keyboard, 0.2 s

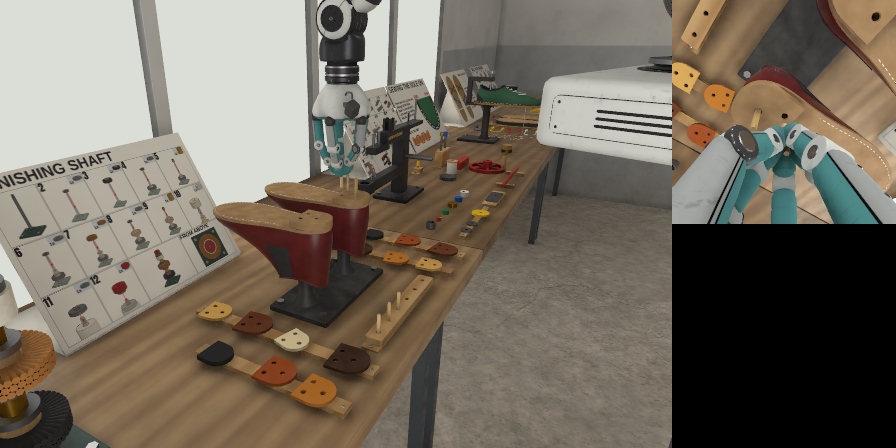R 10 228 862, 0 100 0, -71 0 71, 3, tips 0 -8 147, 9 -3 151, 6 9 148, -5 7 149, -8 -2 149. Camera 464, 0 37 93, 100 1 0

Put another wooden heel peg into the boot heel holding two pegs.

> f1 x3
